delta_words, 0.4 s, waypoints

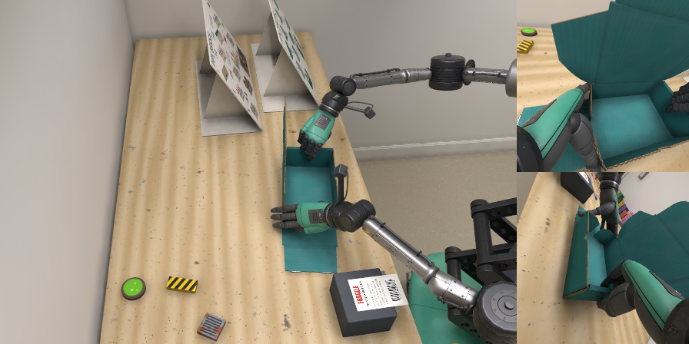R 167 958 958, -24 97 -3, -44 -14 -89, 2, tips 10 32 124, 17 52 124, 6 46 60, -11 43 56, -22 41 51. L 155 957 774, 15 70 70, 97 -22 1, 96, tips -20 23 108, 22 -143 98, 4 -148 107, -18 -145 97, -27 -101 104. Base. Camera 1001, 1 73 68, 100 -2 0

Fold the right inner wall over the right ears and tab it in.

R left 2 down 1 away 1 open 3t500499500i499502501m500500501r500500500l500500500 L left 1 down 2 away 2 tipaway 0t501501500i501497496m500500500r500500500l499497498 B500500500
